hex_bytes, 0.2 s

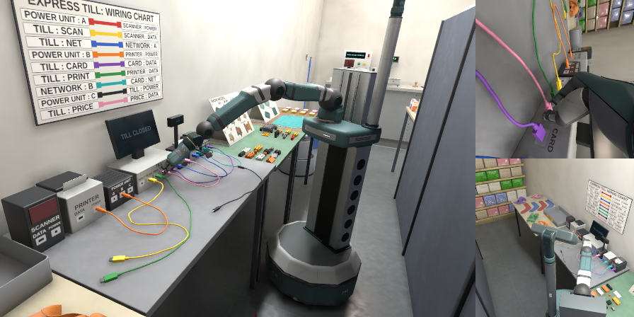R -272 496 1102, -57 78 24, -42 -3 -91, 6, tips 16 27 124, 17 52 126, 6 45 62. Base. Camera 1343, 2 36 93, 100 -5 0

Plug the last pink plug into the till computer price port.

7ED800810800800800FFF800800800800800800800800800800800800
